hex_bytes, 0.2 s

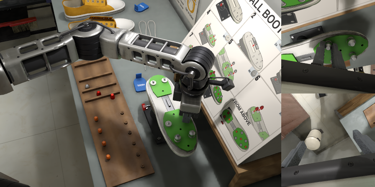R -146 517 91, 0 100 0, 9 0 100, 110. L 130 692 461, 0 100 0, -20 0 -98, 16. Base. Camera 873, 0 79 61, 100 0 0

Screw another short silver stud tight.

8008008008008008000007FF7FD7F57FC7FEDA2EBF800800800
